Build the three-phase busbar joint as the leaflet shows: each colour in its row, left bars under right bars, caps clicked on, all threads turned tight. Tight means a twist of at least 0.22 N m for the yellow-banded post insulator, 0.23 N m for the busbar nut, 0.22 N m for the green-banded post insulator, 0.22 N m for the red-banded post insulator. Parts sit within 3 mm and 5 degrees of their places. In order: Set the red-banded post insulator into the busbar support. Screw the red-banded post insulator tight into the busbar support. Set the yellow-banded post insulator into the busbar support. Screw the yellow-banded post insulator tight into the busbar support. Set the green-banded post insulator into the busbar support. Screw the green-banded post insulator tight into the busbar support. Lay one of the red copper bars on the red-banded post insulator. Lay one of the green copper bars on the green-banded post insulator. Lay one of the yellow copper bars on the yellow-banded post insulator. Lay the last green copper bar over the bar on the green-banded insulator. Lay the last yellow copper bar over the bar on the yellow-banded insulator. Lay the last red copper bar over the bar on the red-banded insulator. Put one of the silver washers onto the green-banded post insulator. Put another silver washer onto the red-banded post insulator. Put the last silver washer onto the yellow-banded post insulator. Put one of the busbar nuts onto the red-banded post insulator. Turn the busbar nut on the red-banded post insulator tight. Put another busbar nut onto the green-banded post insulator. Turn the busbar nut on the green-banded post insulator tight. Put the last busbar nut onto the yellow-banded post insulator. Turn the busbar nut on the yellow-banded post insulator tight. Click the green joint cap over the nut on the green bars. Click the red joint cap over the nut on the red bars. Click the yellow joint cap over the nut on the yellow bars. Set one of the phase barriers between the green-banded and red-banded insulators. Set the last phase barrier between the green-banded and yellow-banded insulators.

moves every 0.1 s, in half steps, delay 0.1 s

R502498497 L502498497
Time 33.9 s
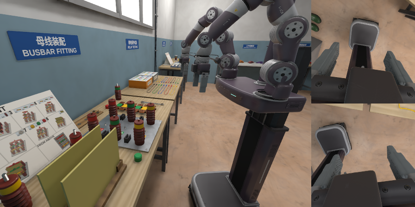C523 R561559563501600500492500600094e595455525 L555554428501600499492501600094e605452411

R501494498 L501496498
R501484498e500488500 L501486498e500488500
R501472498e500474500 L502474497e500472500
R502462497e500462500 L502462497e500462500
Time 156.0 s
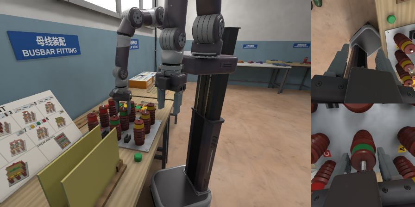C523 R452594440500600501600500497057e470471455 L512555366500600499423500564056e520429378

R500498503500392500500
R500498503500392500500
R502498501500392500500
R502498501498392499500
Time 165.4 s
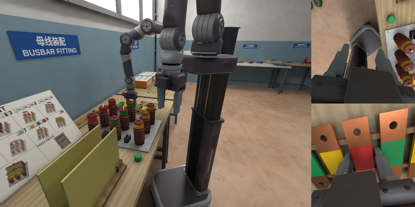C523 R451621518500600500597500474046e452494517 L512555367500600499423500564056e521429378

hold
R502500501499500502493
hold
R502500501500500500500
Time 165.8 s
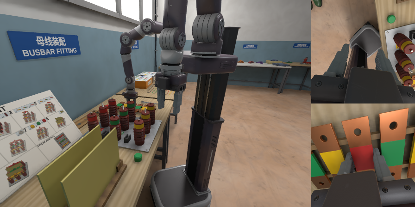C523 R451621518500600500597500474040e452494517 L512555367500600499423500564056e521429378

R502500501500500500504
hold
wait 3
R501478498
R501454498
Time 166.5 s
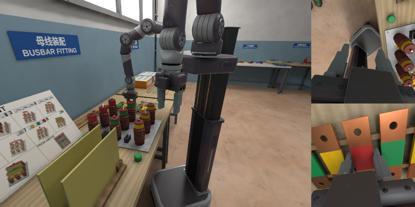C523 R451621518500600500597500474040e452494517 L512555367500600499423500564056e521429378

R498420496
R495392486
R489380470
R482382453498500499500
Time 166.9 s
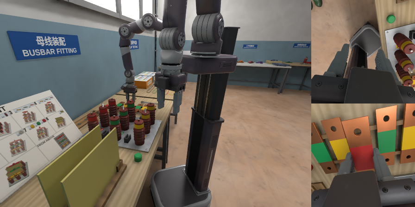C523 R450606516500600500597500474040e452479516 L511555367500600499423501564056e521429378

R474396434
R466410417
R459430399
R455450388500498500500
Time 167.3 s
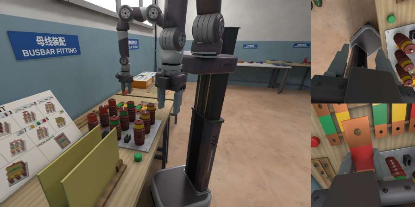C523 R445583503500600500597500474040e455457503 L512555367500600499423501564056e521429378

R452468382
R452482379497498500500
R451492376
R451496376
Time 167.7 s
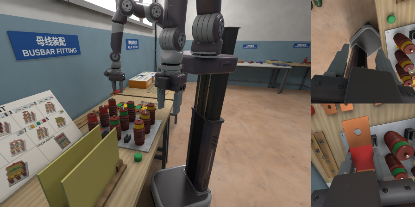C523 R435576479500600501597500475040e458454485 L512555366500600499423500564056e521429378

R451498376
R452500379
R455502384
R460504398
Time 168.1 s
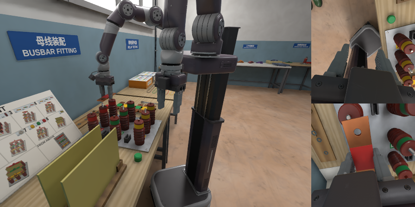C523 R424576453501600501597500475040e459462470 L512555366500600499423500564056e521429378

R472508426
R483508456
R494504481497498500500
R498498496
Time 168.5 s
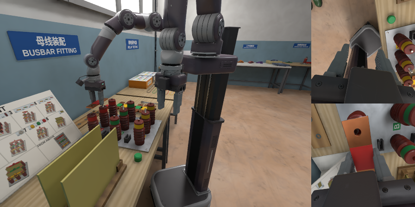C523 R418579436500600501597500475040e460473463 L512555366500600499423500564056e521429378

hold
hold
hold
hold
hold
